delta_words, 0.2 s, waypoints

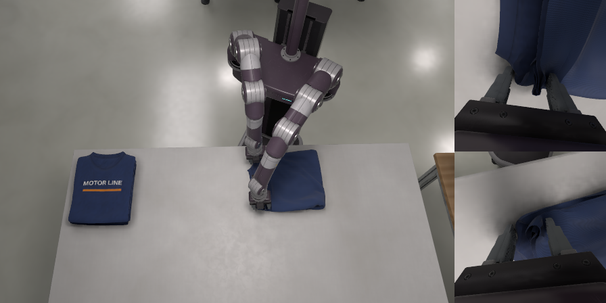R 137 1714 766, 15 99 1, 99 -15 1, 52. L 146 1712 535, 14 99 -8, 99 -14 1, 58. Base. Camera 1732, -1 90 43, 100 1 0

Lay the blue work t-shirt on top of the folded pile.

R right 3 down 1 near 1 tipright 1 close 5 L right 3 down 1 tipright 1 close 5 B500500500
